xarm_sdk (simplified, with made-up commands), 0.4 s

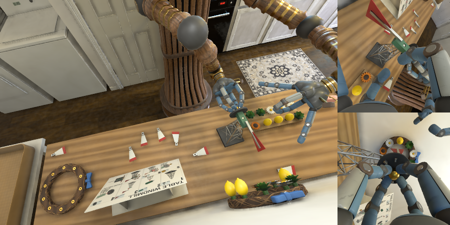R 665 84 1037, 100 6 -1, 5 -64 77, 20, tips 0 -19 178, 20 0 178, 0 21 179, -20 0 179. L 760 202 1112, 4 -76 -64, 5 -64 77, 30, tips 0 24 163, 146 0 158, 0 -25 163, -146 0 157. Base. Camera 989 -268 1754, -47 2 -88, 20 98 -9
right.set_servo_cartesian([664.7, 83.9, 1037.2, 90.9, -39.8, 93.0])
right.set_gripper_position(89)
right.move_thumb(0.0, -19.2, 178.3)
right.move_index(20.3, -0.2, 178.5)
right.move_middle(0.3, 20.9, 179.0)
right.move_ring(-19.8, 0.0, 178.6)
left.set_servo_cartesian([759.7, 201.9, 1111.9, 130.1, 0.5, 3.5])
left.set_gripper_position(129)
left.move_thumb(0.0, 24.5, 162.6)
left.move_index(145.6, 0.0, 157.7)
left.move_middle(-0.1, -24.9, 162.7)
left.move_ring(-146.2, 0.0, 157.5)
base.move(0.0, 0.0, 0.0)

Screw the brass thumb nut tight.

right.set_servo_cartesian([663.5, 83.6, 1037.4, 90.9, -39.9, 93.1])
right.set_gripper_position(114)
right.move_thumb(0.0, -22.8, 178.2)
right.move_index(24.0, -0.3, 178.5)
right.move_middle(0.3, 24.0, 178.6)
right.move_ring(-22.9, -0.1, 178.3)
left.set_servo_cartesian([759.9, 201.8, 1111.9, 130.1, 0.5, 3.5])
left.move_thumb(0.0, 24.5, 162.5)
left.move_index(145.3, 0.0, 158.5)
left.move_middle(-0.1, -24.7, 162.2)
left.move_ring(-146.2, 0.0, 157.6)
base.move(0.1, 0.0, 0.0)
